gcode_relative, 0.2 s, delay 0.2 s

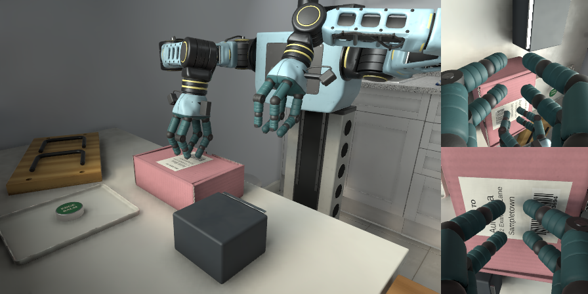R 519 -8 103, 18 1 -98, -98 -1 -18, 16, tips 19 -16 131, 19 16 132, -19 17 132, -19 -16 131. L 460 182 191, 53 0 -85, 85 1 53, 13, tips 19 15 131, 19 -15 131, -19 -15 131, -19 15 131. Base. Camera 936 524 348, -66 -67 -33, -71 70 0

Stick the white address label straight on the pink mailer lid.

T1 G91 G1 X0.0 Y0.4 Z-4.4 A0.0 B0.0 C0.0 S15.9
T2 G91 G1 X0.0 Y0.0 Z0.0 A0.0 B0.0 C0.0 S12.8
